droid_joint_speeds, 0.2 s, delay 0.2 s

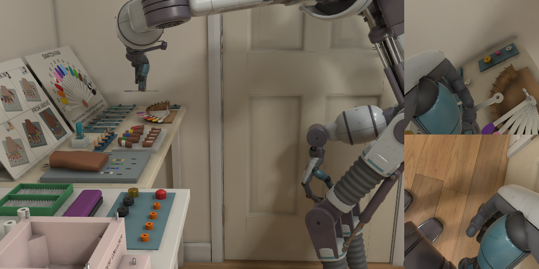R joints -9 13 -16 108 3 -75 8, 167 -155 446, -62 -13 -77, 75 17 -63, 37, tips 21 29 153, 30 87 155, 6 87 154. L joints 104 58 -94 98 85 -40 -9, 761 245 889, 5 2 -100, -67 75 -2, 0, tips 24 -46 133, 27 -70 136, 8 -55 86. Torso joints 462. Base. Camera -383 1488 1204, 55 -79 -28, -82 -57 -2

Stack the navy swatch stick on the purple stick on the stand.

[0.00, 0.00, 0.00, 0.00, 0.00, 0.00, 0.00, 0.69, 0.000, 0.000, 0.000, 0.000, 0.000, 0.000, 0.000, 0.000, 0.000, -0.04, -0.01, -0.01, 0.12, -0.29, 0.03, 0.31, 1.00, 0.000, 0.000, 0.000, 0.000, 0.000, 0.000, 0.000, 0.000, 0.000, 0.000, 0.000, 0.000, 0.00]
